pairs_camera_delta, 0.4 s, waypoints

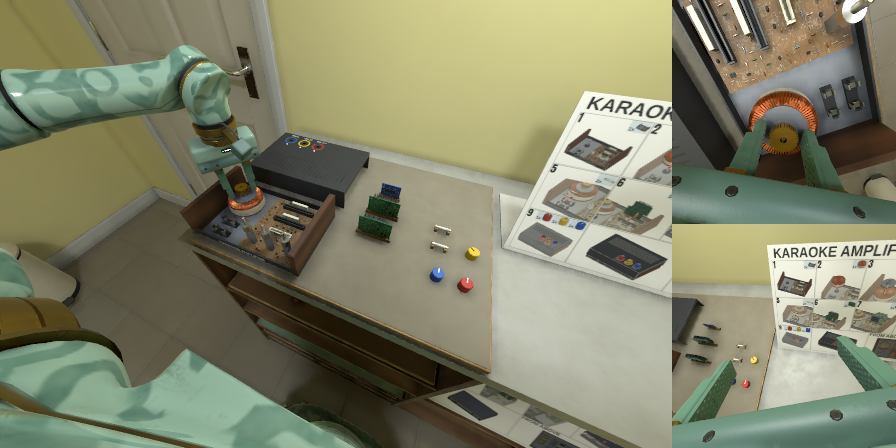R 401 -55 158, 4 -7 100, 100 6 -4, 110. L -210 -79 511, 0 65 76, -85 40 -34, 38. Base. Head 24 49. Camera 1264, 0 -65 -76

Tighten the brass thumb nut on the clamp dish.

R: position x=+0 y=+0 z=+0 | L: position x=+0 y=+0 z=-1 rotation rx=-0.1 ry=-32.4 rz=-37.6 | base forward=+0 left=+0 turn_left=+0.0
